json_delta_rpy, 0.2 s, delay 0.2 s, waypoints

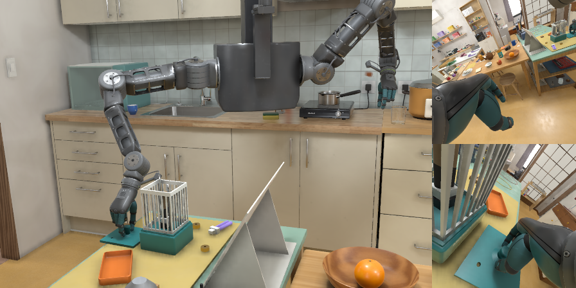R 432 -520 35, 0 0 -100, 86 -51 0, 19, tips 15 22 124, 15 69 125, 7 44 64, -10 42 57. L -17 546 332, -2 -17 -98, -99 17 0, 23, tips 15 -20 124, 15 -73 125, 7 -43 74, -10 -40 66. Base. Camera 1830 -353 644, -97 9 -23, 10 99 -3

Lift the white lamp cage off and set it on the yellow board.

{"right": {"position": {"x": 0.1, "y": 0.2, "z": 40.1}, "rotation": {"roll": 0.1, "pitch": -0.1, "yaw": -0.3}, "grip": 0.34, "thumb": {"thumb_x": 0.0, "thumb_y": -7.4, "thumb_z": -0.2}, "index": {"index_x": -0.3, "index_y": 11.0, "index_z": -0.2}, "middle": {"middle_x": -1.0, "middle_y": -1.3, "middle_z": 7.6}, "ring": {"ring_x": 0.0, "ring_y": -1.0, "ring_z": 5.7}}, "left": {"position": {"x": 0.6, "y": 0.1, "z": -0.7}, "rotation": {"roll": -0.8, "pitch": 0.1, "yaw": -0.5}, "thumb": {"thumb_x": -0.4, "thumb_y": 0.1, "thumb_z": 0.0}, "index": {"index_x": -0.1, "index_y": -0.1, "index_z": -0.5}, "middle": {"middle_x": 0.0, "middle_y": 0.2, "middle_z": -0.4}, "ring": {"ring_x": -0.5, "ring_y": 0.2, "ring_z": -0.3}}}
